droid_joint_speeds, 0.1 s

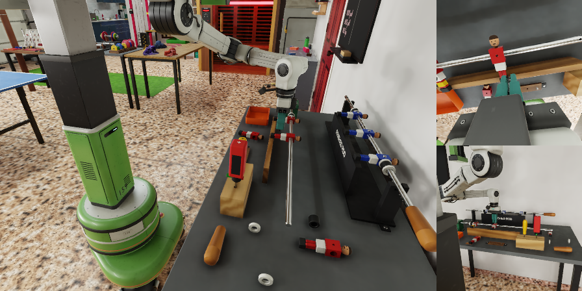R joints -77 68 99 107 -66 -88 -32, 707 124 954, 0 0 -100, 0 -100 0, 8. Torso joints 544. Base. Camera 693 -782 1366, -23 83 -50, 96 26 0

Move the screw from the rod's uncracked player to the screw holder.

[-0.34, -0.15, 0.36, 0.60, 0.29, -0.03, -0.34, 0.95, 0.000, 0.000, 0.000, 0.00]
